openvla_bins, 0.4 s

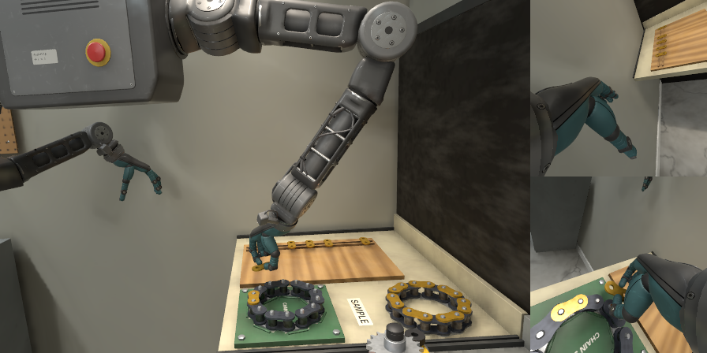R -2 221 870, 3 99 16, -55 -12 83, 8, tips 18 30 106, 18 63 108, 6 44 63, -10 43 56. L -397 56 1161, 6 98 18, -79 15 -59, 96, tips 15 12 123, 21 -106 124, 4 -106 125, -13 -107 122. Base. Camera 456, -5 -98 -18

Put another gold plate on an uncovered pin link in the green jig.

130 148 120 126 108 124 0 128 128 128 128 128 128 128 128 128 128 128 128 128 128 128 128 128 128 255 128 128 128 128 128 128 128 128 128 128 128 128 128 128 128
